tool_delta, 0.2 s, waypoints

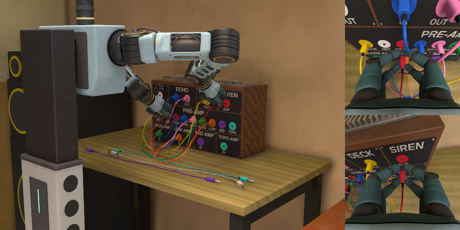R 187 261 1790, 47 57 68, 74 18 -65, 6, tips 19 -11 131, 19 11 131, -19 13 131, -19 -12 131. L -26 353 1980, 54 58 61, 75 0 -66, 6, tips 19 11 131, 19 -11 131, -19 -12 131, -19 12 131. Base. Camera 511, 0 18 98, 100 0 0

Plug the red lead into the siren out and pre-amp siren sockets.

R502500505501500499501i500500500m500483493r500516493 L501499505500500500501t500500500i500500500m500516493r500484493
